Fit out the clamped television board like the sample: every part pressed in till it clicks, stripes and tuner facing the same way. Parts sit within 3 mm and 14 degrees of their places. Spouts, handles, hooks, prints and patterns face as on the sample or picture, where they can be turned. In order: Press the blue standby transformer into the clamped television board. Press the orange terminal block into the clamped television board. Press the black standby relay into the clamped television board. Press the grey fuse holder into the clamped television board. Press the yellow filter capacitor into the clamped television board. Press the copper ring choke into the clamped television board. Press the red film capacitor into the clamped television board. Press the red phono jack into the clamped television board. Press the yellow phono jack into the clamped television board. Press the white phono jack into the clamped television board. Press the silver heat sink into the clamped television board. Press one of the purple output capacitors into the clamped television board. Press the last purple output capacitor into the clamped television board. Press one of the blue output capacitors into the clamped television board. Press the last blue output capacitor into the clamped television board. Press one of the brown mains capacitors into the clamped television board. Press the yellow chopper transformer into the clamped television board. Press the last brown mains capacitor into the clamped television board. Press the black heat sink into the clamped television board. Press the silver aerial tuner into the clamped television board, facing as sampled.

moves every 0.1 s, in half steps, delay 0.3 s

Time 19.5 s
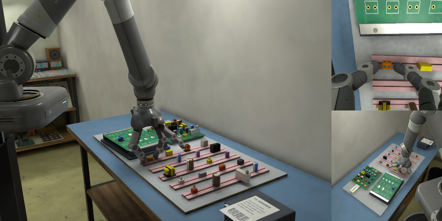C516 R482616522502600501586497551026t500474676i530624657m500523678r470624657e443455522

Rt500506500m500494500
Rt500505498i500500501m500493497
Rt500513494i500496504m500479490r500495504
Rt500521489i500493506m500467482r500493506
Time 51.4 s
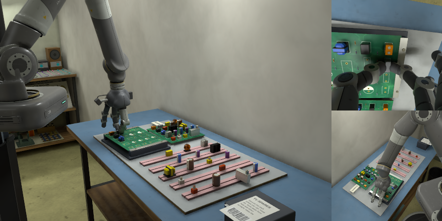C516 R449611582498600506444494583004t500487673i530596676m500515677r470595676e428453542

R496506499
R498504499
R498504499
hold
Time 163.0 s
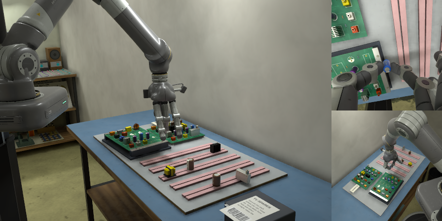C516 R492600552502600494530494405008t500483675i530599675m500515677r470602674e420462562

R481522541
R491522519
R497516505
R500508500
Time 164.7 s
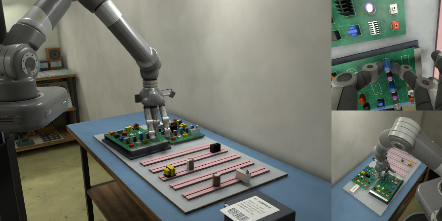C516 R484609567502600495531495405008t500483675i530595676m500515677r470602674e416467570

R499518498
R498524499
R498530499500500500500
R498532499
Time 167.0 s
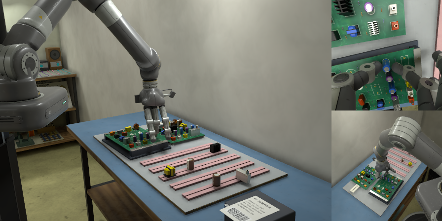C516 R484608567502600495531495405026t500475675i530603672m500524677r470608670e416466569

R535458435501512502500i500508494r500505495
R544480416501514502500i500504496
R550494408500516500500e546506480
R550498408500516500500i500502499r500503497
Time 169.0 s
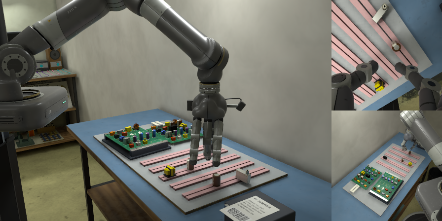C516 R532599479498600497476496403033t500471676i530625657m500527678r470625657e463481531

R501520498
R500512500
R500506500
R498502501
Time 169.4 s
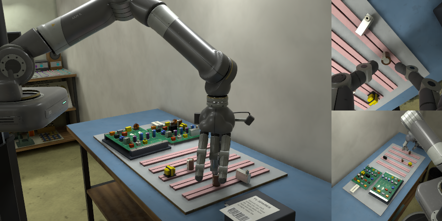C516 R534606474499600497473496404033t500471676i530625657m500527678r470625657e467486528

hold
hold
R500508500500498500500
R501520502
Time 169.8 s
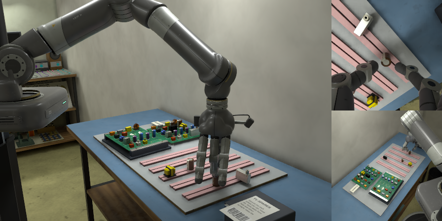C516 R534607474499600496473496404033t500471676i530625657m500527678r470625657e467487528

R500526500500498500500
R500526500
R498520501
R500514500
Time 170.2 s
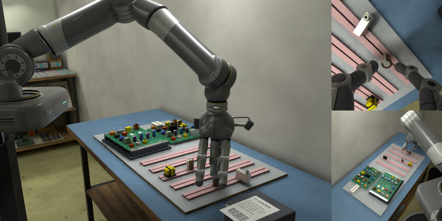C516 R534610474499600496475496403033t500471676i530625657m500527678r470625657e468488528

R500508500
R500504500
hold
hold
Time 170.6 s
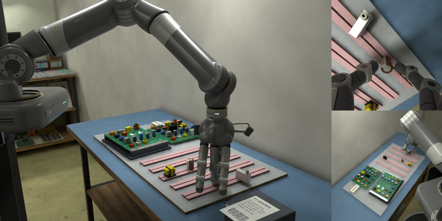C516 R534614474499600496475496403033t500471676i530625657m500527678r470625657e469490527

Rt500504500m500495500
Rt500505500m500494500
Rt500505500m500494500
Rt500505500m500494500
Rt500505500m500494500
Rt500504498i500499501m500493497r500499501
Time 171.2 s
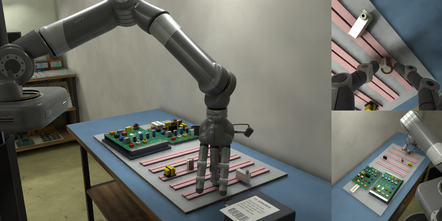C516 R534614475499600496475496403025t500474676i530625657m500522678r470625657e469490527

Rt500513495i500494505m500479491r500494505
Rt500521491i500493506m500467483r500493506
Rt500524489i500492506m500464481r500492506
R500498500i500492506r500492506
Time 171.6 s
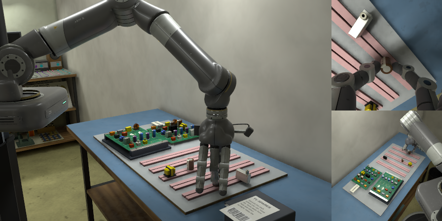C516 R534614475499600496475496403019t500477676i530623658m500519678r470623658e469490527

R500494500i500492506r500492506
R500480500t500523490i500492505r500492505
R499464502500496500500i500492505m500464481r500492505
R491442511500480500500i500492505r500492505
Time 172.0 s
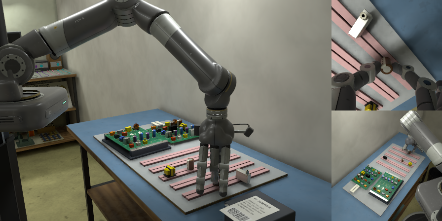C516 R534613475499600496475496403017t500478675i530613666m500519678r470613666e469490527

R482428524500462500500i500492505r500492505
R466436548500444500500i500492505r500492504
R451456569498432501500i500494503r500492504
R445478581498426501500
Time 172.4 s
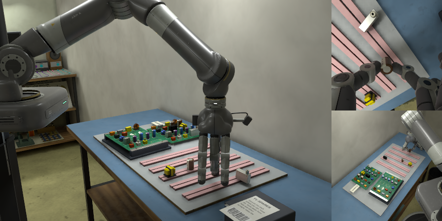C516 R532602477500600496490496401017t500478675i530603672m500519678r470603672e463480528

R442492586499426502500
R441500584499426502500i500498501r500498501e448452515
R441500584501426502500e449456511
R442500586500426500500
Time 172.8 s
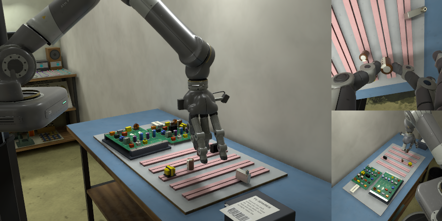C516 R520596494503600496543495410017t500478675i530597675m500519678r470596676e450465532

R441500584500426500500
R440500585501426502500
R441500584501426502500
R441500584500426500500
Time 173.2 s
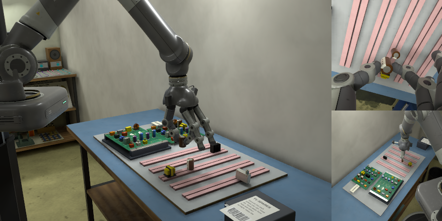C516 R507596513505600497585494448017t500478675i530596676m500519678r470595676e438455533

R440500585500426500500
R441500584500426500500
R441500584500426500500
R441500584501428502500
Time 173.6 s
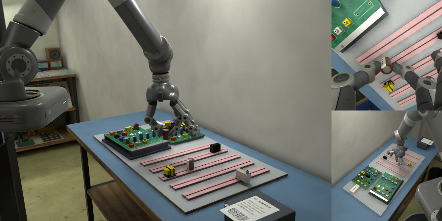C516 R494596532506600500600494504017t500478675i530596676m500519678r470595676e429449532

R441498584502426501500
R441498584502426499500
R441500584502426499500
R442502586501426502500
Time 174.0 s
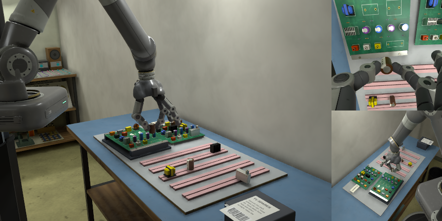C516 R481596551505600503582494558017t500478675i530596676m500519678r470595676e423446532

R445504583501430502500
R450514571502444501500e499508525
R459526558502462499500e505514530
R477530536502480499500e514516525
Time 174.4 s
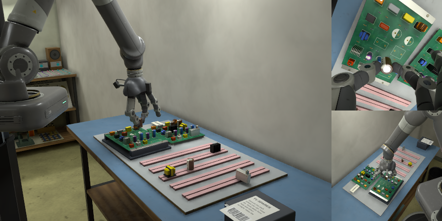C516 R469596569503600505538494592017t500478675i530596676m500519678r470595676e421446534

R491528513e517514516
R498520501
R500512500
R500504500500500500500
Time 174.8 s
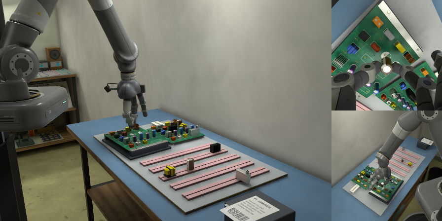C516 R463602578502600507520493598017t500478675i530596676m500519678r470595676e423449540

hold
hold
R500500500
R500502500
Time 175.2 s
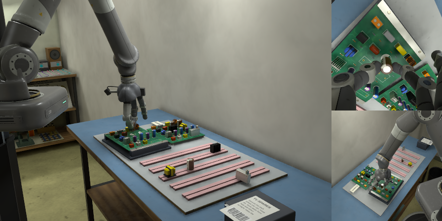C516 R463604578502600507520493598017t500478675i530596676m500519678r470595676e424449540

R501508502498500501500
R502514501496502501500
R502514501
R500510500
R499506498
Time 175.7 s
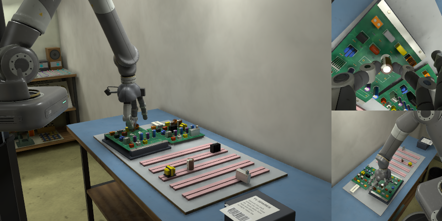C516 R463605578502600506520494598017t500478675i530596676m500519678r470595676e425451542

R499506498
hold
hold
hold
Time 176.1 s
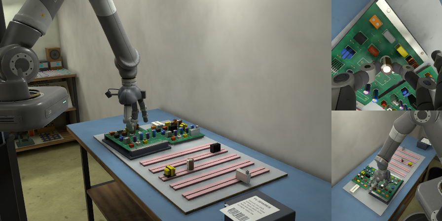C516 R463607578501600505521495598017t500478675i530596676m500519678r470595676e426452543

R500508500
R499518498
R499524498
R499528498
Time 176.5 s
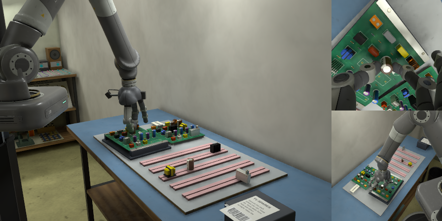C516 R463608578501600505521495598017t500478675i530596676m500519678r470595676e426452544

R498530499
R498532499
hold
R498528501
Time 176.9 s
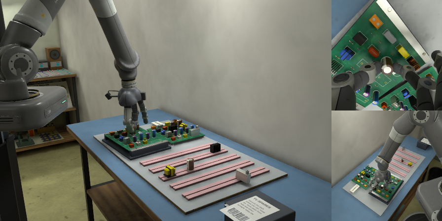C516 R463609578502600506521494598017t500480674i530596676m500519677r470595676e427453544

R500514500
R501502502
R500500500
hold
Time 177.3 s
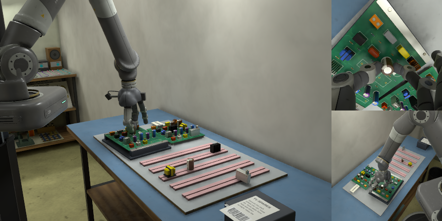C516 R463609578502600506521494598017t500479674i530596676m500519676r470595676e427453544

hold
R500500500t500517494i500499500m500472488
Rt500506498m500490497
R500500500t500499500i500501500m500501500
Rt500498500i500501500m500502500
R500500500t500498500m500502500
R501496502
R501484502
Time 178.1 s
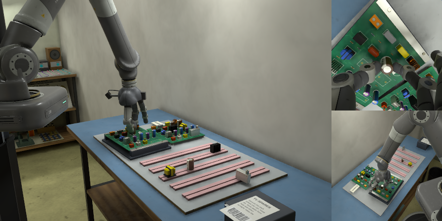C516 R463608578501600505521495598022t500477675i530596676m500522678r470595676e426452543

R501468498500502500500t500499499
R510454476500506500500
R519448453500512500500i500503498m500501500r500504498
R530464426500520500500t500499501i500515491m500502500r500516491
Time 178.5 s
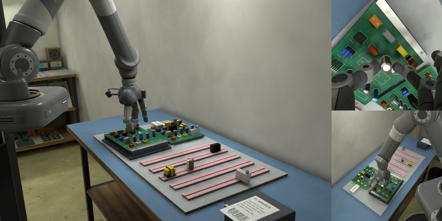C516 R463604578501600505521495598024t500475675i530596676m500522678r470595676e424450542

R538484411500524500500t500498501i500520487m500503500r500520489
R539496407499526502500i500516490r500519488
R541500405499528502500t500498501i500513491r500514490
R540502403498528501500i500509493r500506495
